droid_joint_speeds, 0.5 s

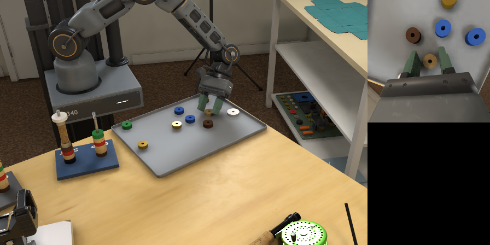R joints -66 51 88 -38 68 -38, 344 371 28, 39 -52 -76, -80 -60 0, 42. Torso joints 412. Base. Camera 1396 -92 729, -79 28 -55, 36 93 -4

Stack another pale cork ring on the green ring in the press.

[0.00, 0.00, 0.00, 0.00, 0.00, 0.00, 0.64, 0.000, 0.000, 0.000, 0.000]
